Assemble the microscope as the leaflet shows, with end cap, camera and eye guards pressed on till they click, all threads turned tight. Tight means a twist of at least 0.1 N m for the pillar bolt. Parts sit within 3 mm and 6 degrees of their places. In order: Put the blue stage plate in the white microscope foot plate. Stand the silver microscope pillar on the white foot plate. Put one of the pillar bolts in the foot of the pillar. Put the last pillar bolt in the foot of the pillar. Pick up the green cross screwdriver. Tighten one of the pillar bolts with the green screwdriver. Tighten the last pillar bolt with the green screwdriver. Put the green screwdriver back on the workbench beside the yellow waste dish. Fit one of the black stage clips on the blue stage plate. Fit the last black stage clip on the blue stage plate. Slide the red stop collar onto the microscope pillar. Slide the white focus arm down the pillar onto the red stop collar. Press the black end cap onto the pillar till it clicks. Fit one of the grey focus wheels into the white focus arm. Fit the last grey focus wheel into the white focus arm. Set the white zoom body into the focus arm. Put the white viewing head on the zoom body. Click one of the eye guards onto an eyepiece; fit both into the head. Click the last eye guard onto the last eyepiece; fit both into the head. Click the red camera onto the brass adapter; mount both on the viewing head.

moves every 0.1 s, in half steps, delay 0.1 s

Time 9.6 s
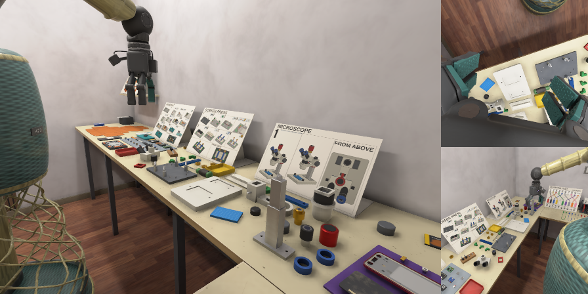C514 R441511436500600500492500600112e372414346

hold
R509502498
R524506495500500500460
R547524490
R571548485e547530510
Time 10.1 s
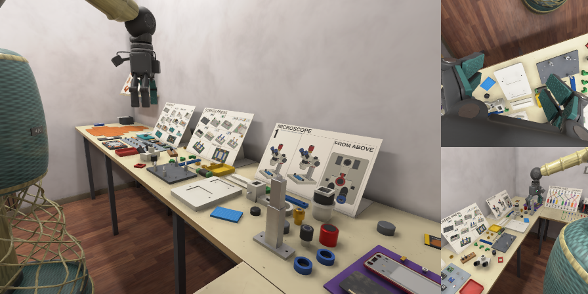C514 R444512435500600500492500600091e373415346

R589566479500502500500e561542512
R597576476500506500500e565544517
R595580477499514498500e562544524
R593582478500522497500e560544528
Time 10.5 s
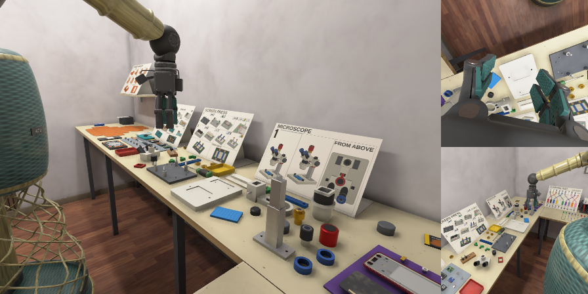C514 R463527430499600500495500600072e385423349

R592584477500526497500e559544529
R589586476500530497500e557546530
R585592477500532497500e558552532
R582596476500532497500e557556530
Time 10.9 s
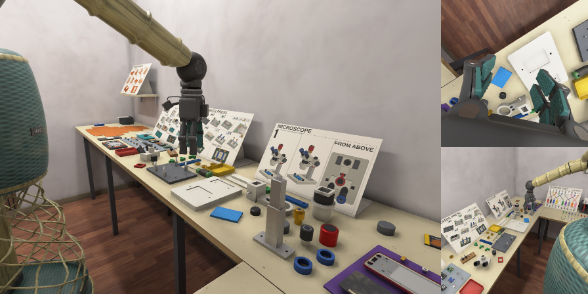C514 R483545425499600500515500599072e398433355

R576598478500530497500e555558531
R572602476500528497500e554566530
R567604480500520497500e552572526
R565606480e551578525
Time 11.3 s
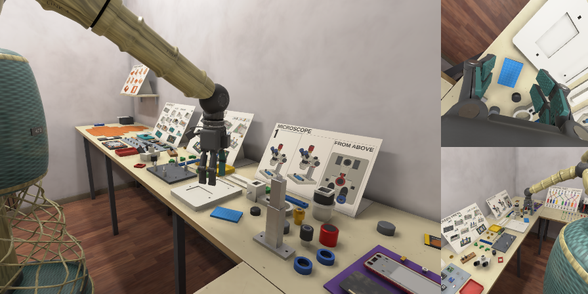C514 R499567419499600500536500593072e411446361

R551590485e541568519
R533570491500502497500e530552513
R518540497e516530508
R507518500e506512505
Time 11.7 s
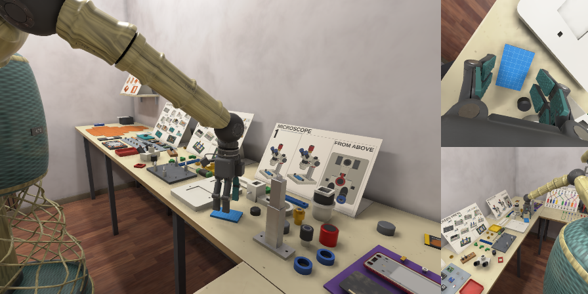C514 R508585416499600500538500592072e420461365

R501504502499500498500e501502502
hold
hold
R500502500
R499512498
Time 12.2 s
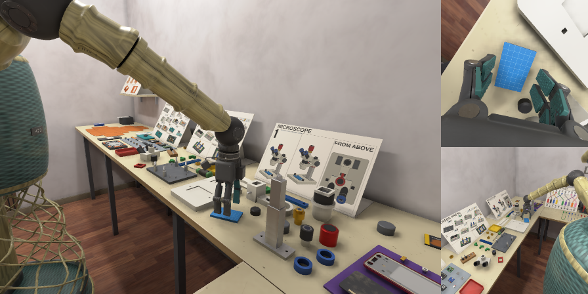C514 R509586416500600500538500592072e421463366

R497522500499498498500
R497524500
R498520501
R500510500
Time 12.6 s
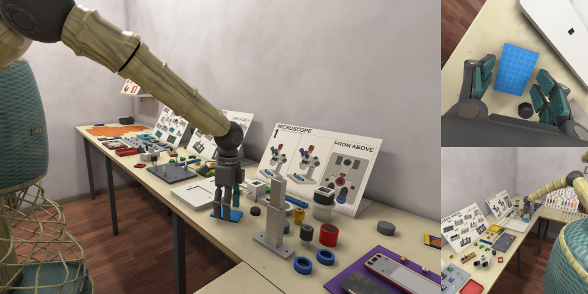C514 R509590416500600500537500593072e422465366

hold
hold
R498500501
hold
hold
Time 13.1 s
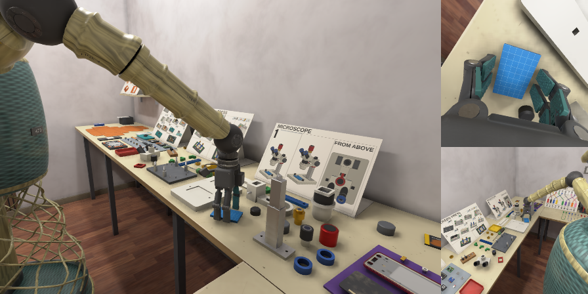C514 R508591416500600500537500593072e422465367

R500500500500500500472
hold
hold
hold
hold
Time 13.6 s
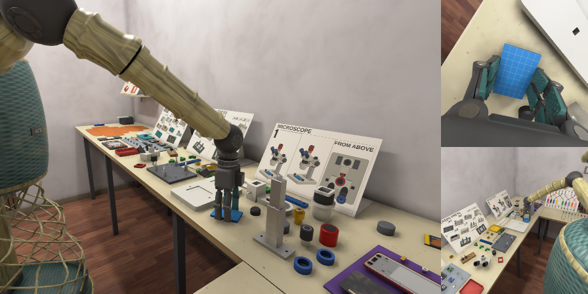C514 R509591416500600500537500593058e422465367

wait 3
R498480501
R496462505500502500500
R487450517500508500500e487468500
R475450533500514500500e487462510
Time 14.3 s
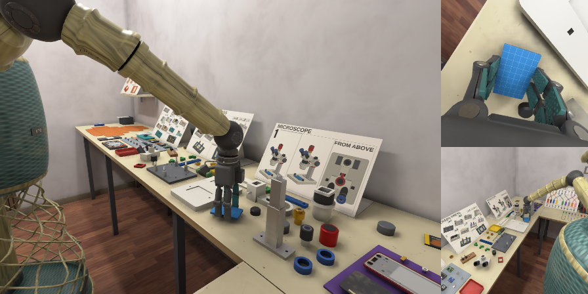C514 R508588416501600500538500593057e421463367

R462446553500522500500e482448523
R453442567500528500500e481440534
R453452567500528503500
R457470559501526502500
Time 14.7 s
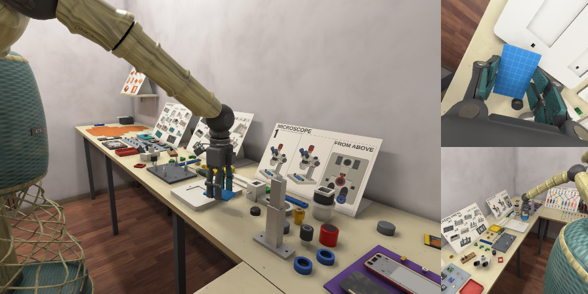C514 R501576427501600500552500585057e417452371

R451494561501526502500
R442508566501526502500
R440524564500524500500e497480550
R452534550500520500500
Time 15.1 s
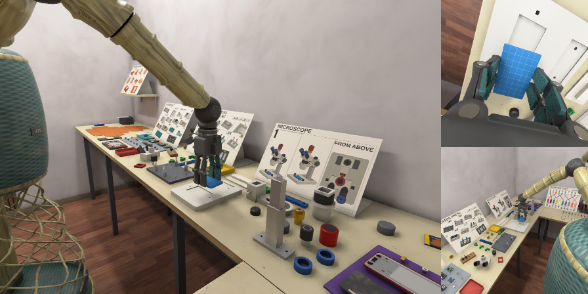C514 R490574440500600500568500573057e415443381

R472540526501512502500
R492536509
R497522502
hold
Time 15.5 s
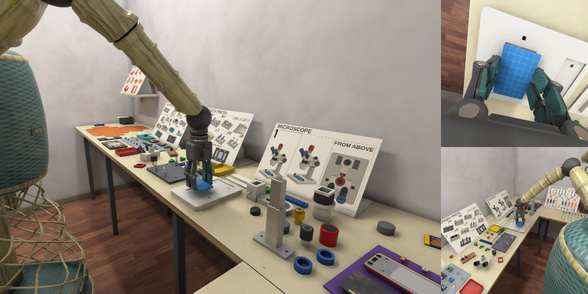C514 R484581447500600500575500566057e416444388

R500500500
R500500500
hold
hold
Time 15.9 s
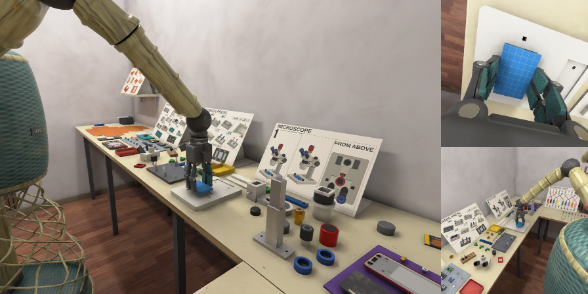C514 R484583447500600500575500567057e417444388

hold
hold
R500506500
R500514497
R500516497499500498500
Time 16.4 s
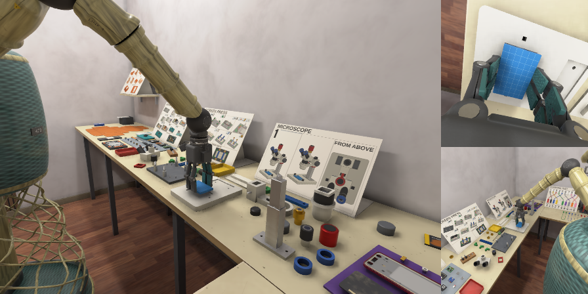C514 R484583447500600500575500567057e417444388

R499514498
R498512501
R500512500
R500508500
